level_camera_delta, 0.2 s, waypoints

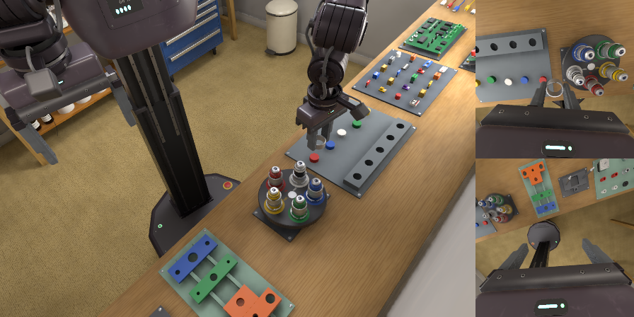R -249 323 337, 0 100 0, -83 0 -55, 110. L 133 586 536, 0 100 0, -82 0 -58, 33. Base. Camera 1581, -8 76 64, 99 10 0

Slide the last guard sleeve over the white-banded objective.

R500500500 L471500475500500500490 B500500500
